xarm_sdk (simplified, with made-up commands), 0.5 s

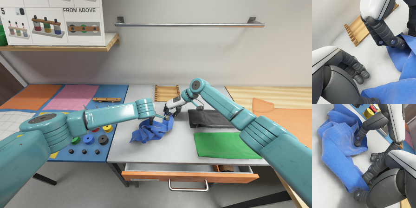R 604 -87 777, 0 0 -100, 10 99 0, 0, tips 16 41 123, 21 55 124, 4 57 124. L 584 24 776, 1 0 -100, -100 1 -1, 40, tips 15 -19 124, 21 -75 125, 4 -74 126. Base. Head 0 45. Camera 179 0 1293, 71 0 -71, 0 -100 0
right.set_servo_cartesian([603.6, -87.0, 777.2, 180.0, 0.2, 174.2])
right.set_gripper_position(0)
right.move_thumb(16.0, 41.2, 122.6)
right.move_index(20.9, 55.1, 124.2)
right.move_middle(3.8, 57.4, 123.9)
left.set_servo_cartesian([583.7, 24.3, 776.1, -179.3, 0.0, -90.8])
left.set_gripper_position(356)
left.move_thumb(15.1, -19.1, 124.3)
left.move_index(21.2, -74.5, 125.1)
left.move_middle(3.9, -74.1, 125.6)
base.move(0.0, 0.0, 0.0)
head.move(0.1, 45.0)

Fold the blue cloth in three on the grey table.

right.set_servo_cartesian([603.5, -86.5, 777.2, 180.0, 0.2, 174.2])
right.move_thumb(16.9, 51.1, 118.6)
right.move_index(20.0, 48.4, 122.1)
right.move_middle(4.1, 55.4, 122.8)
left.set_servo_cartesian([583.8, 24.3, 773.5, -179.2, 0.0, -90.8])
left.set_gripper_position(304)
left.move_thumb(15.6, -24.7, 123.8)
left.move_index(21.2, -71.8, 125.1)
left.move_middle(3.9, -72.1, 125.6)
base.move(-0.3, -0.2, 0.0)
head.move(0.1, 44.9)
